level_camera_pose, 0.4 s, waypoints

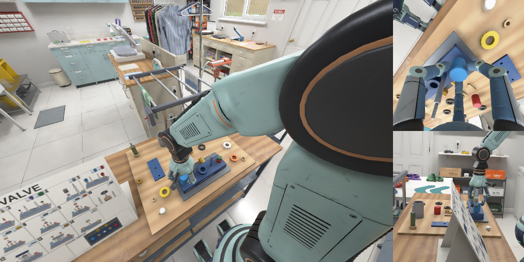R -54 530 266, 0 100 0, -76 0 65, 38, tips 0 -27 146, 23 13 146, -23 14 146. Base. Camera 634, 0 69 72, 100 0 0
R486633317500600500424500565038t500500500i500500500m500500500 B500500500

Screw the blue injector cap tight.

R487632317500600500400500499031t500504501i497499501m503497501
